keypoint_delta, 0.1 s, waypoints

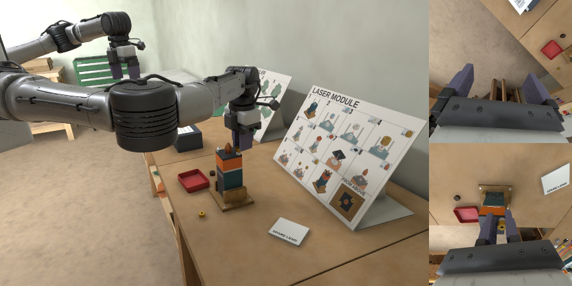R 59 317 703, 0 100 0, 55 0 -84, 19. L -324 165 999, 0 100 0, 77 0 -63, 94. Base. Camera 495, -2 40 91, 100 6 0

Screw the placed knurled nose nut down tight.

R502501493518500496482500504 L500500500 B500500499
